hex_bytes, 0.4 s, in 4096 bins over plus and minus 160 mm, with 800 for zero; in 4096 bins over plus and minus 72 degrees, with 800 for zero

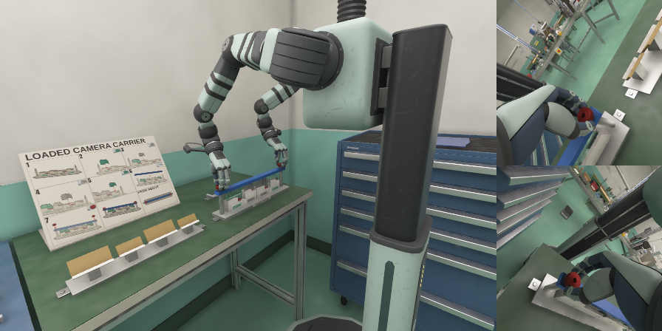R 132 274 1056, 0 100 -1, 54 -1 -84, 23, tips 12 21 105, 20 57 106, 5 56 105, -8 36 46. L -105 275 792, 1 100 -1, -54 1 84, 23, tips 14 -20 105, 20 -56 105, 4 -55 105, -9 -37 47. Base. Camera 391, -1 25 97, 100 4 0

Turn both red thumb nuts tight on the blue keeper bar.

8008008008017FF804E197D67498328118808217F984B81E800800800804800802800800800BE67F68B183080E7A78137F47B881F800800800800800800
